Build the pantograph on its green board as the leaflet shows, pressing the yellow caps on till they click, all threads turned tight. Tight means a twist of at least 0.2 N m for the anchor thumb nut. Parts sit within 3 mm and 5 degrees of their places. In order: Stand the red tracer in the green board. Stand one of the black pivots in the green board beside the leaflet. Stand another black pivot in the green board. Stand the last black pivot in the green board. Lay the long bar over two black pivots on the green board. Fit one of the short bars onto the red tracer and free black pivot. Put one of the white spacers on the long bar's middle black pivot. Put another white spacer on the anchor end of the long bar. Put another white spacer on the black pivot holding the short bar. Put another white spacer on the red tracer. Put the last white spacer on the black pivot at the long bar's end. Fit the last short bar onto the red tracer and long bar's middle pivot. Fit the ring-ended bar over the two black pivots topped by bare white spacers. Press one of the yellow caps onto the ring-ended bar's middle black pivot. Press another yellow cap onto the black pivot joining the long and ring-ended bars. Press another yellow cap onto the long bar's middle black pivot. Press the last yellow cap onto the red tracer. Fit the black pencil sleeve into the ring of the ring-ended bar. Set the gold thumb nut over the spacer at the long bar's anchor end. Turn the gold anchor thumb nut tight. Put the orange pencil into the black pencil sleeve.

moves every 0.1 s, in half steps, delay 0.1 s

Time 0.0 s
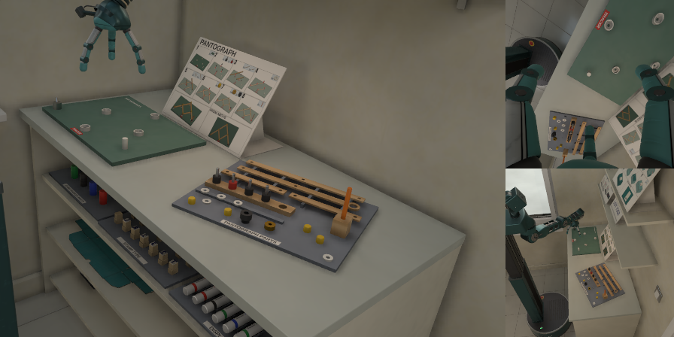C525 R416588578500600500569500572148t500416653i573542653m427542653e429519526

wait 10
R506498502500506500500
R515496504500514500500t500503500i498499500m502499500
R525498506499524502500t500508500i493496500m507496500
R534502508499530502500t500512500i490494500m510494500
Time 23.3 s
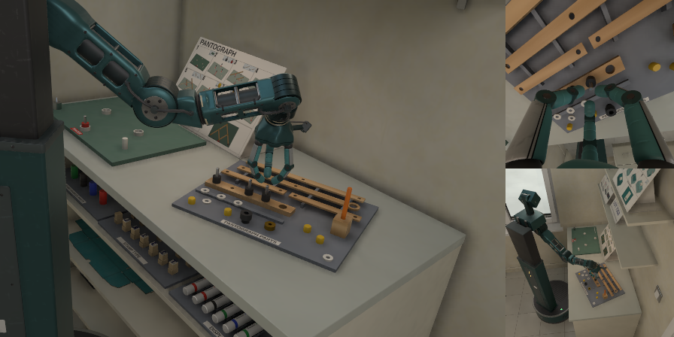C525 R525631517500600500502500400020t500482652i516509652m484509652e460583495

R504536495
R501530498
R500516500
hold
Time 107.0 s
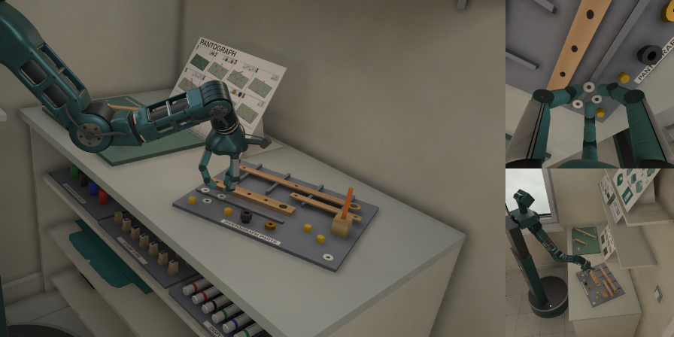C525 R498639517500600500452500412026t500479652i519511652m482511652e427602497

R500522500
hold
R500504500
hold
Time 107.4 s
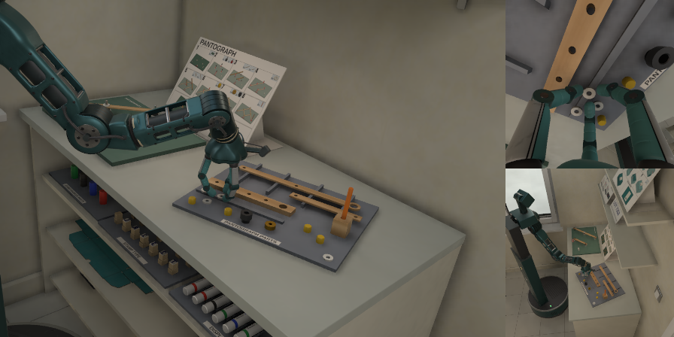C525 R498644517500600500452500412026t500479652i519511652m482511652e426603497

Rt500504500i496498500m504498500
hold
Rt500504500i496498500m504498500
Rt500504500i496498500m504498500
Rt500504500i496498500m504498500
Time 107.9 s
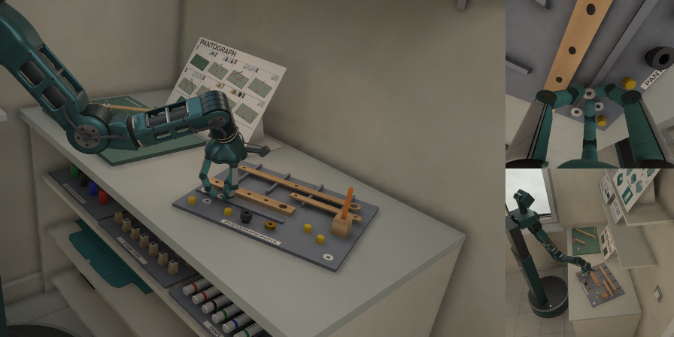C525 R498644517500600500452500412018t500483652i515509652m485509652e426603497

Rt500504500i496497500m504498500
R498500499500502500500t500500499i498499499m501499499
Rt500502498i495497497m505497497
Rt500504499i494497497m506497497
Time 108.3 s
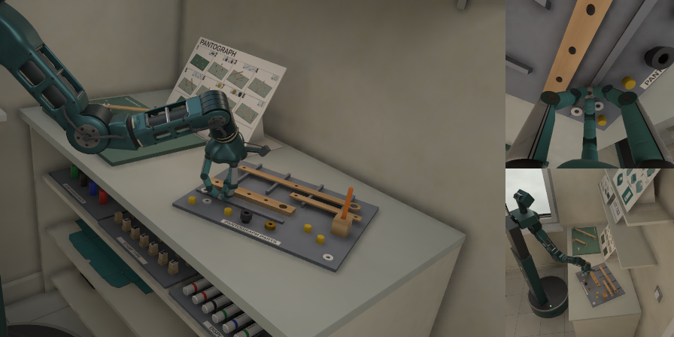C525 R498644517500600500452500412011t500487652i512507653m488507653e426603497

hold
hold
hold
hold
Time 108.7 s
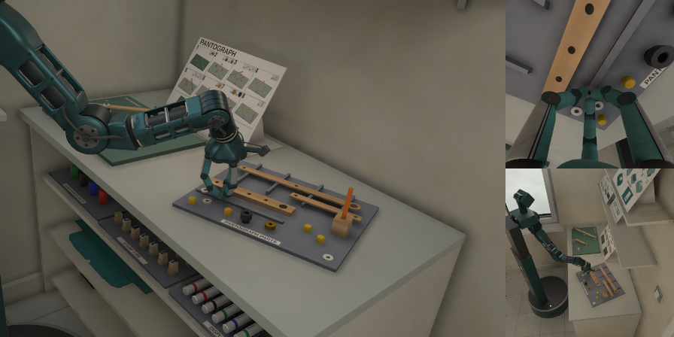C525 R498644517500600500451500413007t500488652i510506651m490506651e425603497

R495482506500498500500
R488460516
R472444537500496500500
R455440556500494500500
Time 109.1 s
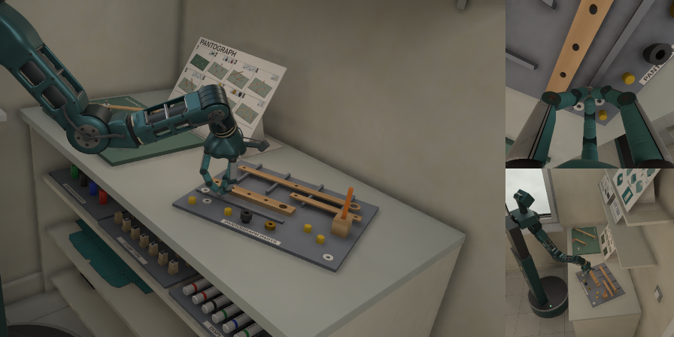C525 R497639518500600500452500412007t500488652i510506652m490506651e425603497

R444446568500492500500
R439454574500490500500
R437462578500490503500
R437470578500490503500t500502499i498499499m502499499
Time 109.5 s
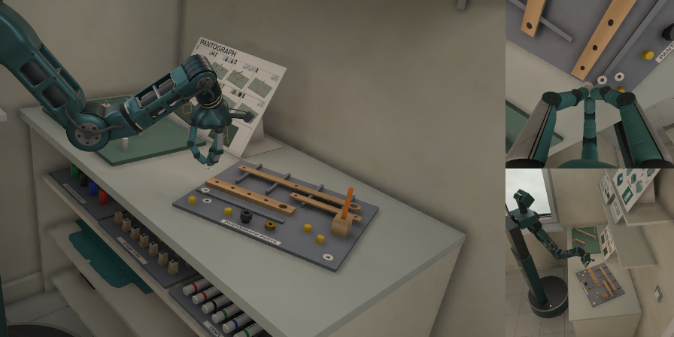C525 R485628532501600500457500410002t500490651i508504650m492505650e422605504

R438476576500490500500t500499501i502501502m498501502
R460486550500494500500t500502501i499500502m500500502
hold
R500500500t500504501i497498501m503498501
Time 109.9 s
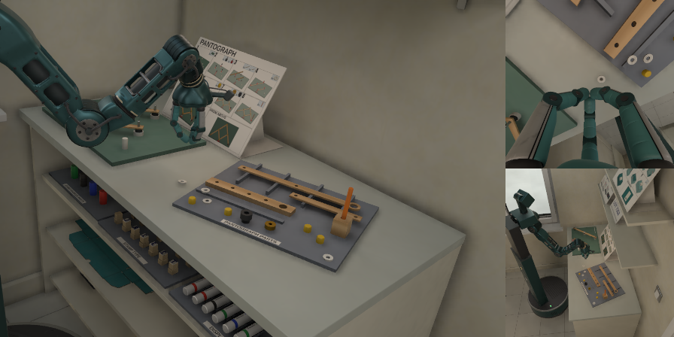C525 R473623547501600500463500407003t500490652i509505652m491505652e418606511

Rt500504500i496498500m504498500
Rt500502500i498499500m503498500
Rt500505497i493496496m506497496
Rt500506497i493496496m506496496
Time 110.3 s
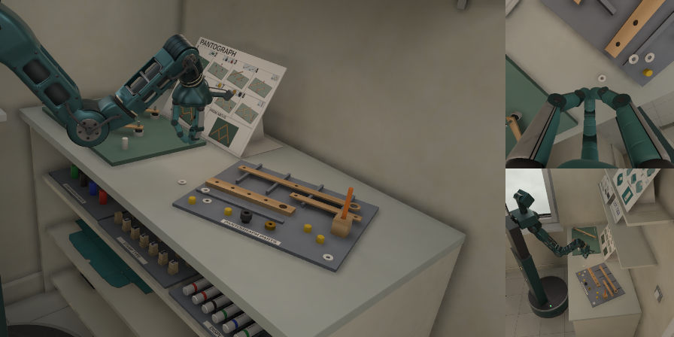C525 R473623547500600500463500407000t500492653i507504654m492504654e418606511

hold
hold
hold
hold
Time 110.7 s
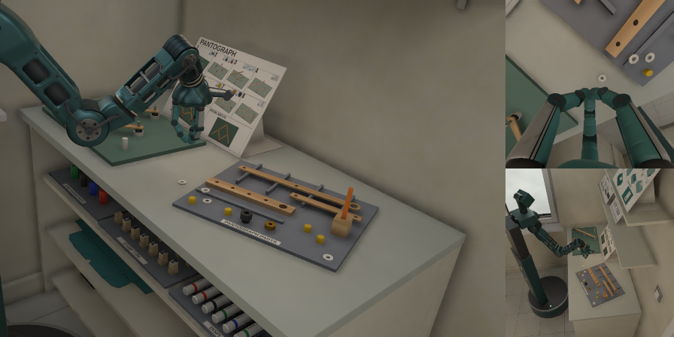C525 R473623547500600500463500407000t500493653i507504653m493504653e418606511

R498482496500494500500t500505498m505497497
R497468490500488500500t500500499i499499498m501500499
R497476480501480498500t500491499i507504499m493504499
R494502471500472500500t500486499i511507499m489506499
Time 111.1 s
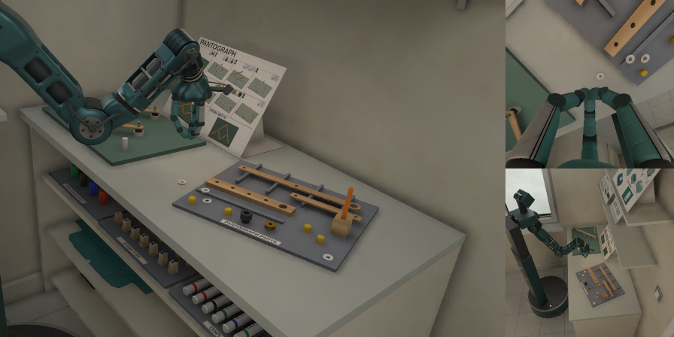C525 R473618546501600500469500405001t500492653i507504653m492504653e420604511

R493532470500468500500m490506500
R492558471500466500500
R494570478499470502500
R496570485499478502500
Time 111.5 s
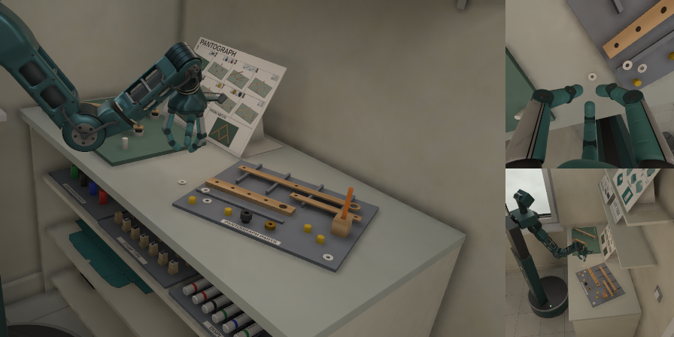C525 R471627539501600500493500400025t500479652i518510652m482510652e418607507

R499554492500488500500
R499534494500494500500
R498518499
R500510500
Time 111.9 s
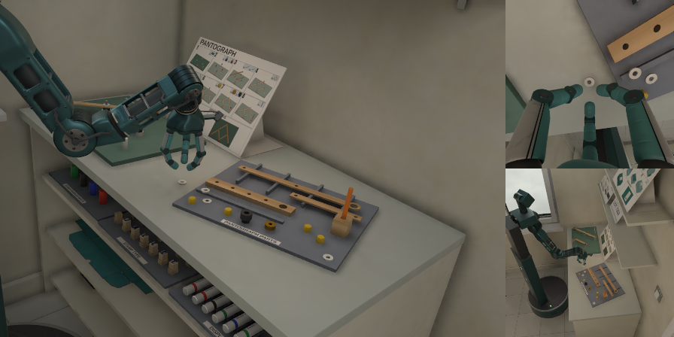C525 R471637537500600500502500400026t500478652i518510652m482511652e415609504

R500504500
hold
R500500500
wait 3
R500516500
R500530500500498500500
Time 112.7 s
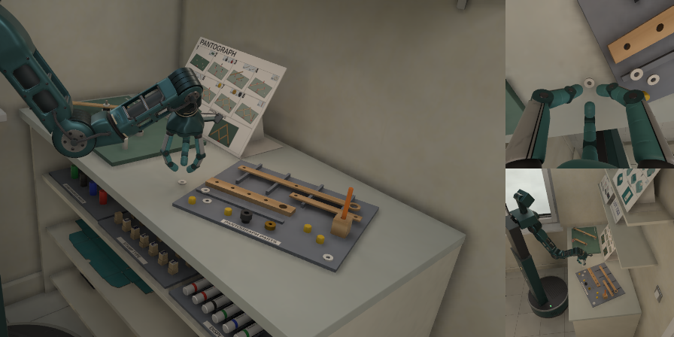C525 R471638537500600500502500400026t500478652i518510652m482511652e414610504

R500534500
R500530500
R500526500
R500522500
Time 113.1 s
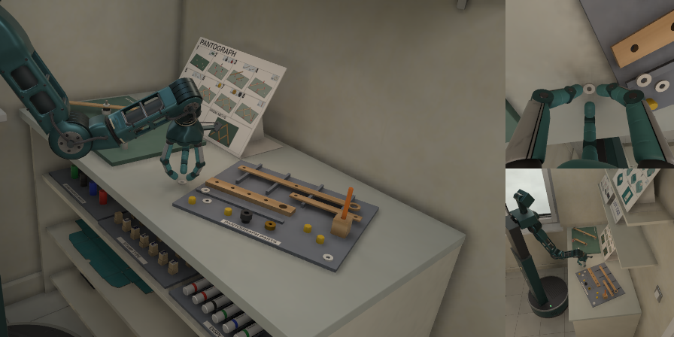C525 R471645537500600500502500400026t500478652i518510652m482511652e412611503

R500512500
R499504502
hold
Rt500504500i496498500m504498500
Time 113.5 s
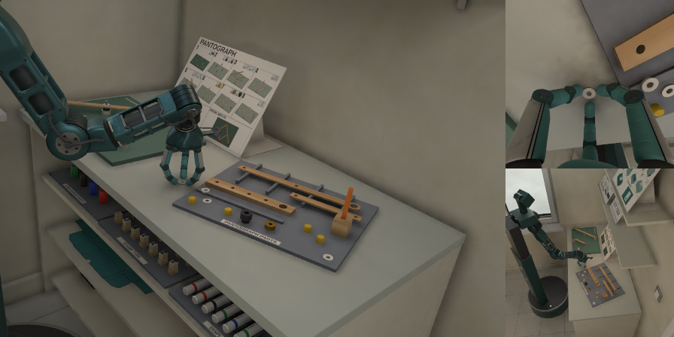C525 R471648538500600500502500400026t500478652i518510652m482511652e411611503

R500500500
Rt500504500i496498500m504498500
Rt500504500i496498500m504498500
Rt500504500i496498500m504498500
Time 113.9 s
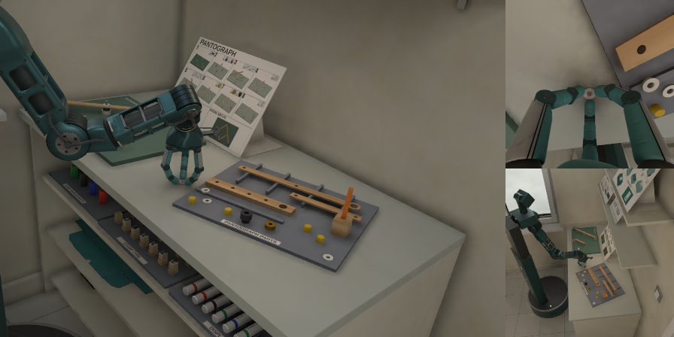C525 R471648538500600500502500400018t500482652i515509652m485509652e411611503

Rt500504500i496498500m504498500
Rt500501500i499500500m501499500
Rt500503498i495497497m505497497
hold
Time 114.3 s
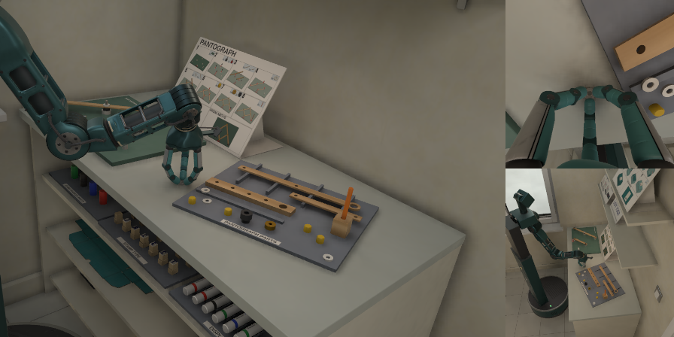C525 R471648538500600500502500400012t500486652i512507653m488507653e411611503

Rt500504498i494497497m506497497
hold
hold
R492480507
R481458516500498500500
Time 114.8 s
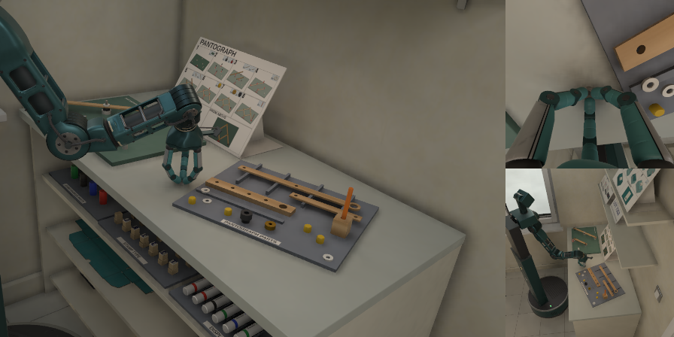C525 R471648538500600500502500400007t500487651i510506651m490506651e411611503

R459448534500496500500t500503499
R439450552500494500500
R425456564500490500500
R421464568500490500500
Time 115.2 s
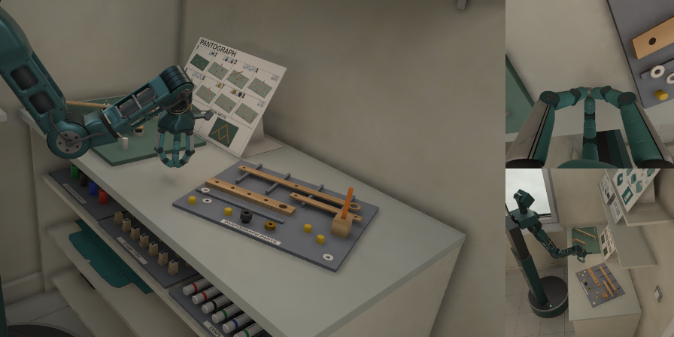C525 R461637546501600500506500400007t500487652i510506651m490506651e408612508

R420472570500490500500
R419476572500490503500
R417478570500490503500
R417480570500490500500
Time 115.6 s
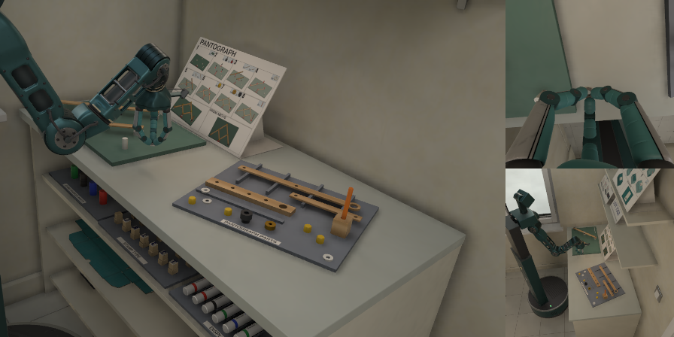C525 R445631560501600500513500401007t500487652i510506651m490506651e403613513

R417484570500490500500
R419486572502490501500
R419488572502490501500
R416488572502490501500
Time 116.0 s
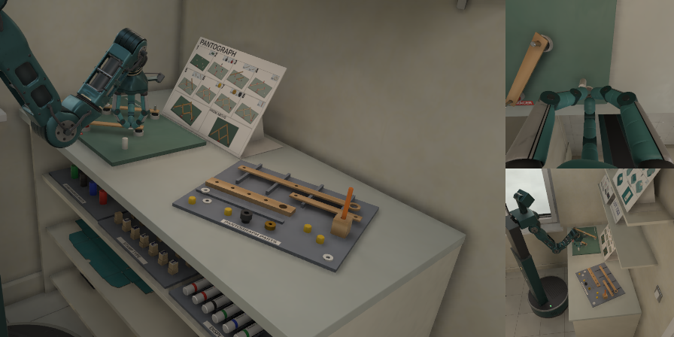C525 R425627577501600500521500402007t500487652i510506651m490506651e396612523

R416488572502490501500
R418488573500488500500
R418490573500488500500
R417490570502488501500
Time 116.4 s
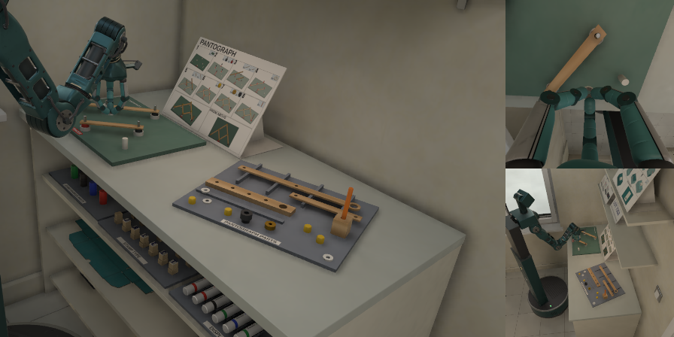C525 R409625591501600500528499404007t500487652i510506651m490506651e391610530

R417490570502490501500
R416492572502490501500
R416494572502488501500
R418496573502488501500
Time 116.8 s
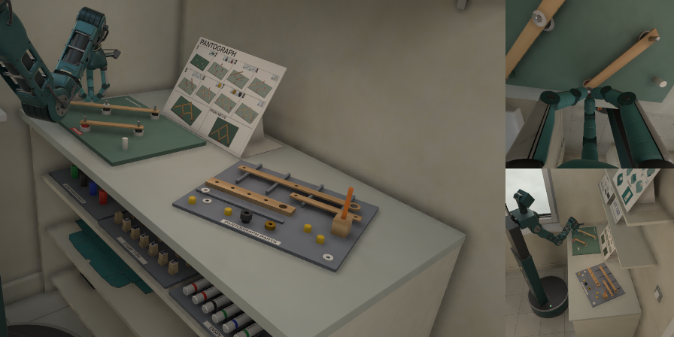C525 R388623609500600500537500407007t500487652i510506651m490506651e382604543

R418498573502490501500
R417500570502490501500
R417506570502488501500
R420510570501488498500
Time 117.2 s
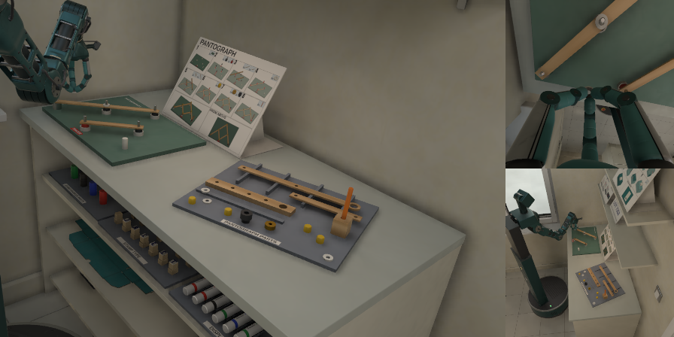C525 R370623625500600499545500411007t500487652i510506651m490506651e374596553

R430518563503490500500
R442524551502492501500
R463526532
R484524518502498501500
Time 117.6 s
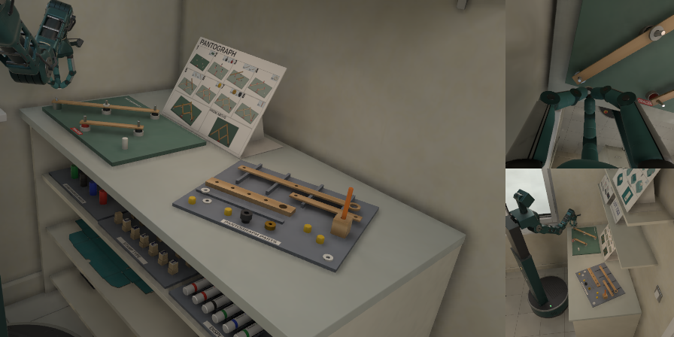C525 R355627637500600499551499414007t500487652i510506651m490506651e368588560

R497518508
R500510503
hold
R501502498
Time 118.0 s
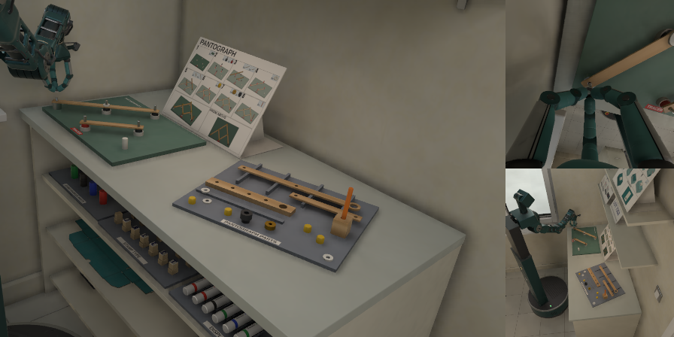C525 R354630639500600500552500414007t500487652i510506651m490506651e368588560

hold
hold
hold
R500502500
R501506498
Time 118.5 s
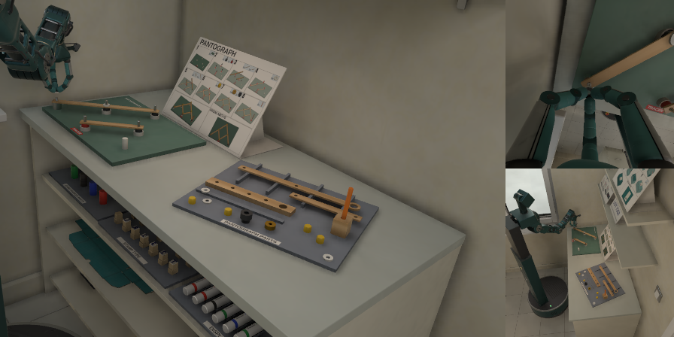C525 R354630639500600500552500414007t500487652i510506651m490506651e368588560

R504510498
R503512500
R500512500
R500512500
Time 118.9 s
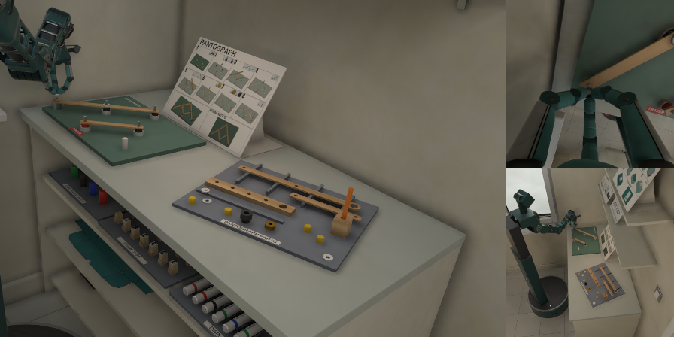C525 R355632639500600500552500414007t500487652i510506651m490506651e368589559

R500512500
R500512500
R500510500
R500510500
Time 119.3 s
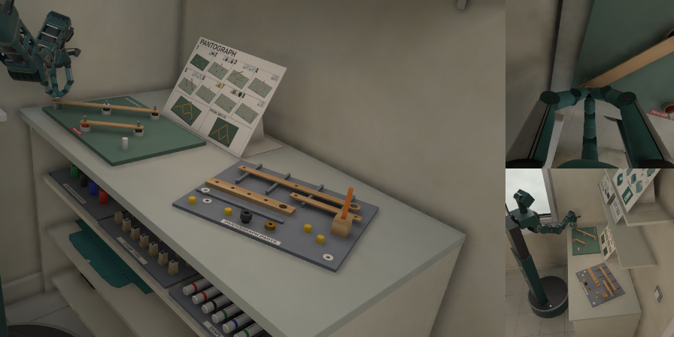C525 R355635639500600500552500414007t500487652i510506651m490506651e368589559

R501512498
R501510498
hold
R500502500
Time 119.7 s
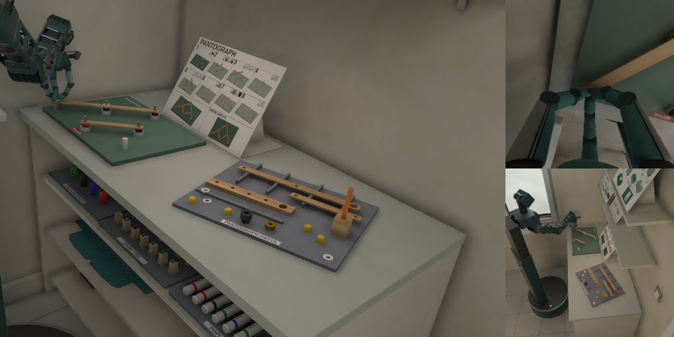C525 R355637639500600500552500414007t500487652i510506651m490506651e368590559

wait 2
Rt500502499i497498498m503498498
Rt500499500i501501500m499500500
Rt500494501i506504501m494503501
Rt500492501i509505501m492505501
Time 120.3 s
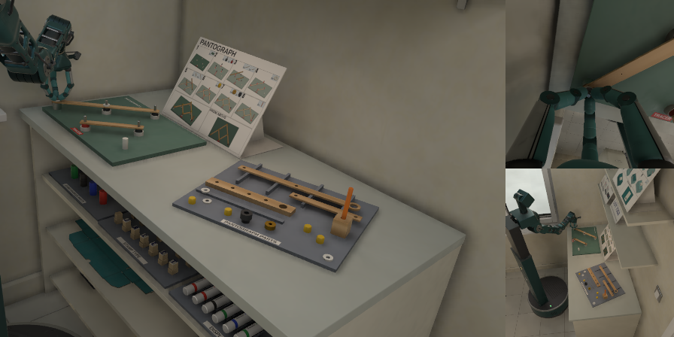C525 R355637639500600500552500414008t500486652i510506651m490506651e368590559

hold
hold
hold
hold
R500492500
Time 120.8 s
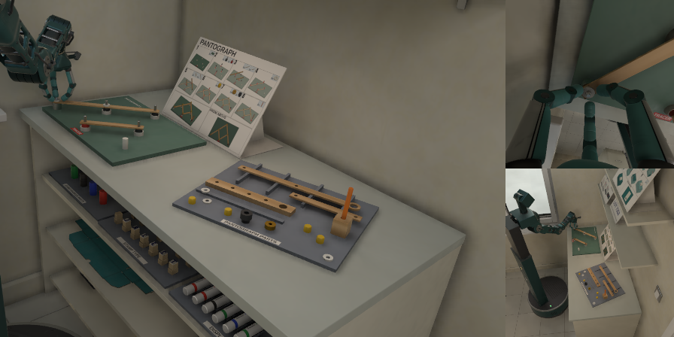C525 R355637639500600500552500414025t500479653i518511652m482510652e368590559

R501476498
R510460490501502498500t500501500
R530452473501510498500t500504498i496498498m505497498
R552458454500518500500t500501500i500500501m501500500
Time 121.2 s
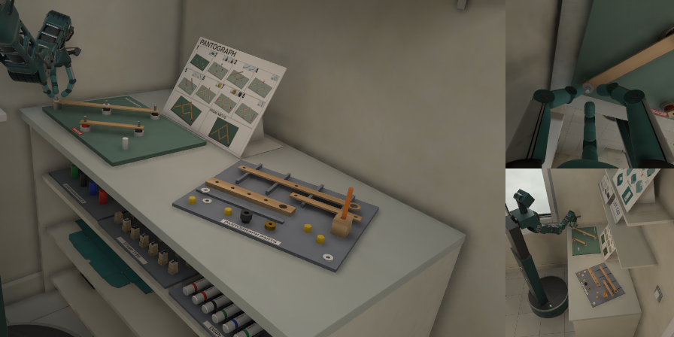C525 R355632638500600500551500414026t500479653i518511652m482510652e368590558

R568470439500522500500t500501500i499500500m501499500
R578480429498526499500t500503499i496498498m504498498
R581488426498528499500t500499500i500500501m499500500
R581494426498528499500t500502499i497498499m503498499
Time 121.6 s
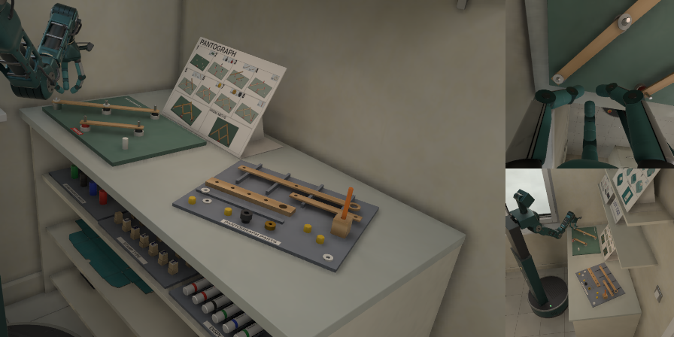C525 R369625625501600501537501407020t500482652i517510651m484509652e374599550

R581498426498526499500t500502499i497498499m503498499
R582500427498526499500
R582500427498528499500t500498502i502501502m497502502
R581500426498528499500t500497502i503502502
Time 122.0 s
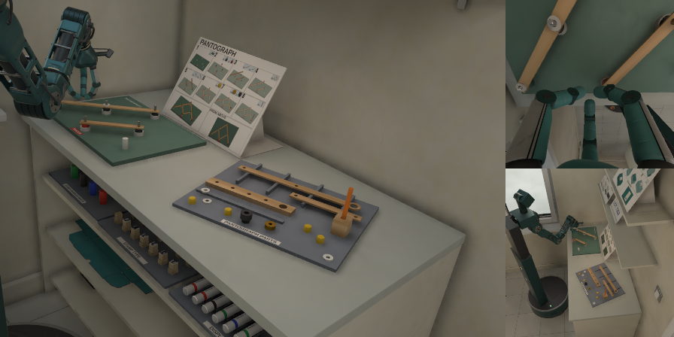C525 R387624609501600501517501401014t500484651i513508650m488507650e381607540

R581502426498528499500
R581502426498528499500
R581502426498526499500
R581500426498526499500
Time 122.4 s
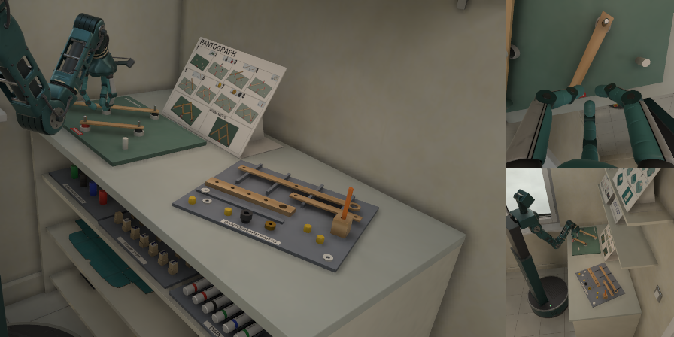C525 R404624593501600501496501400021t500481653i516509652m484509653e386612529

R581500426498528499500
R579500424500528500500
R579500424500528500500
R578498426498530499500
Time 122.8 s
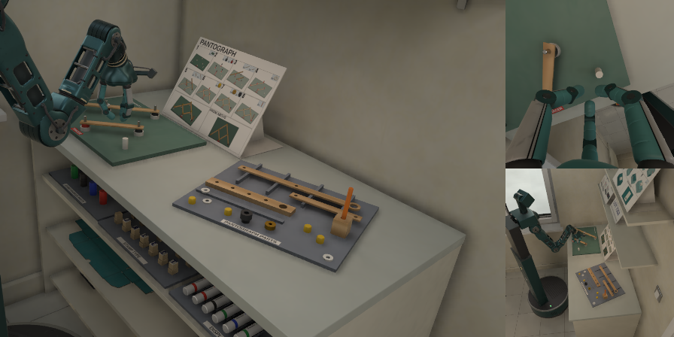C525 R422624577501600501475501403021t500481653i516509652m484509653e391614521

R578498426498530499500
R579500424498530499500
R579500424498530499500
R579500424500530500500
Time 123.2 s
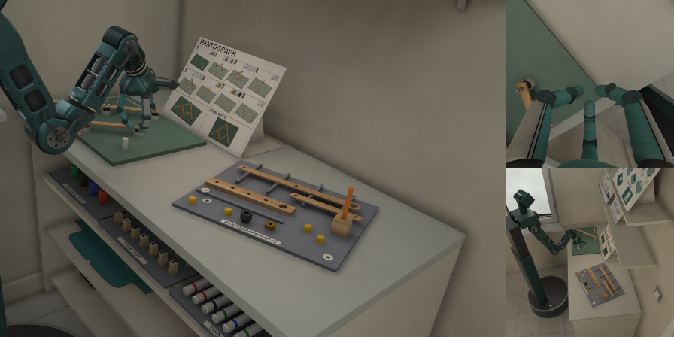C525 R439624560501600501454501411021t500481653i516509652m484509653e397615514

R578502426500530500500
R578502426498532499500
R579502424498532499500
R579506424500530500500
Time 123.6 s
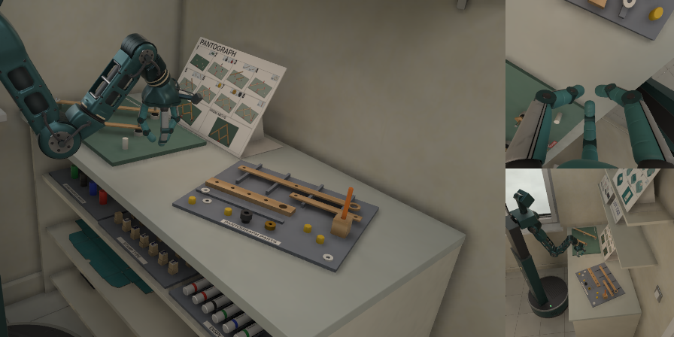C525 R456624543501600500435501424021t500481653i516509652m484509653e403614509

R578508426500530500500
R580510427498530499500
R578516426498530499500
R573522430498530499500
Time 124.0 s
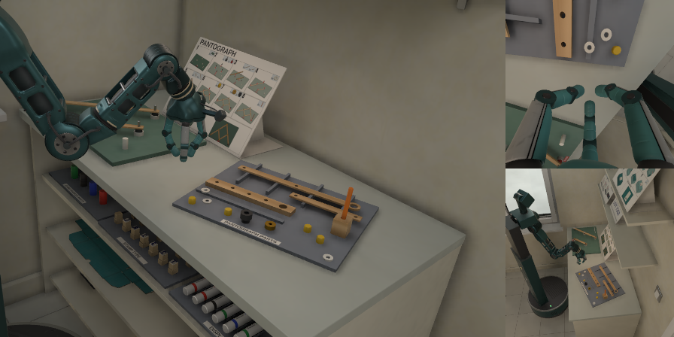C525 R474626527500600500419500441021t500481653i516509652m484509653e411611503

R562528441500526500500
R547532458500518500500
R528528476500510497500
R511522488
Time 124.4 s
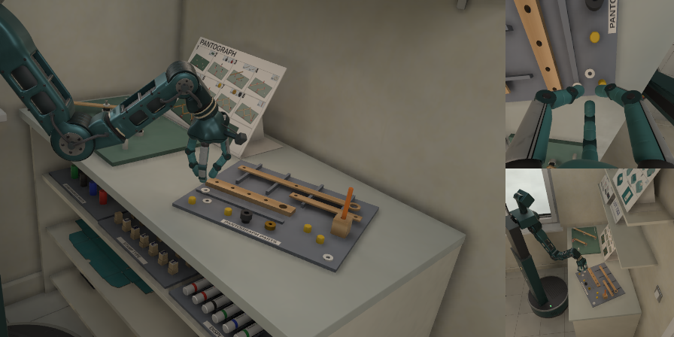C525 R488632514499600500409499458021t500481653i516509652m484509653e416609499

R502516497498502499500
R500508500
R499504502
R500502500
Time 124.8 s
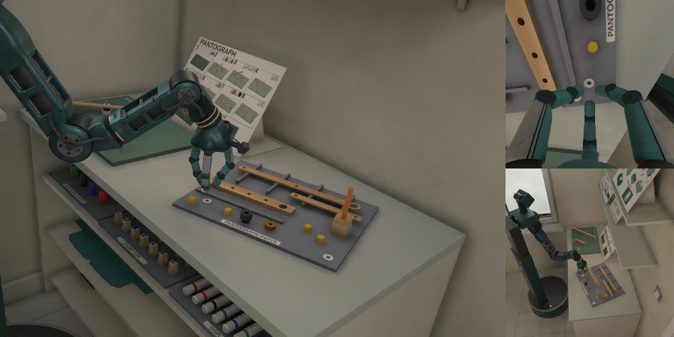C525 R489636512500600500408500460021t500481653i516509652m484509653e415610498

hold
hold
R500514500
R502530501
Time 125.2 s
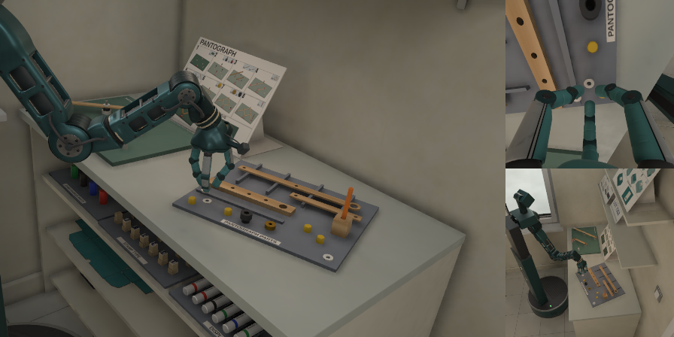C525 R489637512500600500409500460021t500481653i516509652m484509653e415610498

R500536500
R500532500
R500526500
R500520500
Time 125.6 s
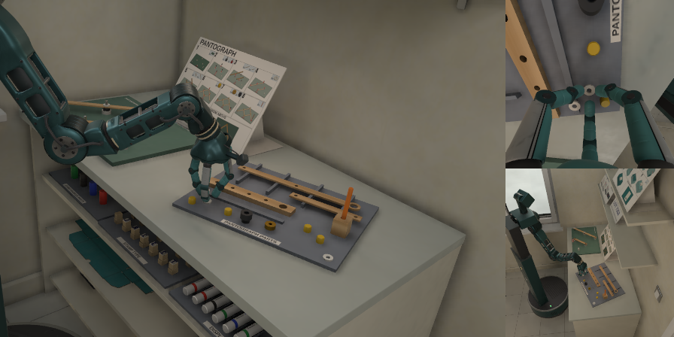C525 R489643512500600500409500460021t500481653i516509652m484509653e413611498

R500512500
hold
hold
Rt500503500i498499500m503498500
Rt500505500i496498500m505497500
